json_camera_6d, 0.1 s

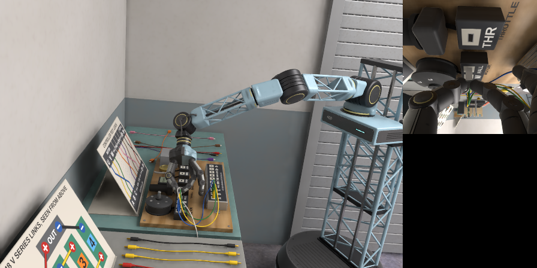R -81 214 1541, -4 93 -37, 100 5 2, 2, tips 0 -16 177, 30 81 178, 0 10 176, -30 80 178. Base. Camera 1612, 8 -94 -32
{"arm": {"position": [-0.081, 0.214, 1.541], "rotation": [-0.033, 0.367, 0.930, 0.999, 0.051, 0.016], "gripper": 0.002, "thumb": [0.000, -0.016, 0.177], "index": [0.030, 0.081, 0.178], "middle": [0.000, 0.010, 0.176], "ring": [-0.030, 0.080, 0.178]}, "base": [0.000, 0.000, 0.000]}

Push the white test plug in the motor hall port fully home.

{"arm": {"position": [-0.079, 0.213, 1.541], "rotation": [-0.029, 0.363, 0.931, 0.999, 0.043, 0.015], "gripper": 0.000, "thumb": [0.000, -0.004, 0.173], "index": [0.030, 0.080, 0.179], "middle": [0.000, -0.003, 0.170], "ring": [-0.030, 0.081, 0.179]}, "base": [0.000, 0.000, 0.000]}
